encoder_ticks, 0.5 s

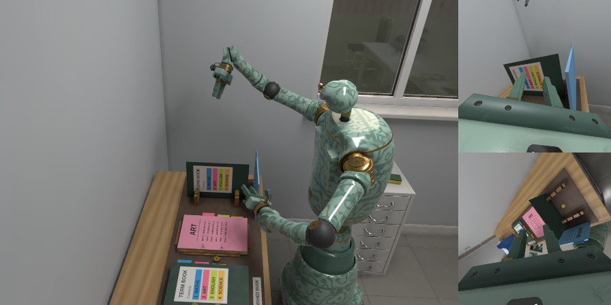R joints 103 41 -46 60 141 -134 -73, 594 -313 501, 31 48 -82, -45 -69 -57, 34. L joints 76 54 -108 112 -113 -35 -16, 454 66 225, 37 -93 6, -80 -35 -49, 34. Torso joints 337. Base. Camera 603 1342 1193, -4 -85 -52, -100 3 3
3224,2510,1524,2727,3648,521,1220,34,2910,2665,819,3318,764,1651,1863,34,337,0,0,2048

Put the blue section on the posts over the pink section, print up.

3224,2510,1524,2727,3649,521,1221,34,3100,2583,714,3307,662,1592,2291,34,337,0,0,2048
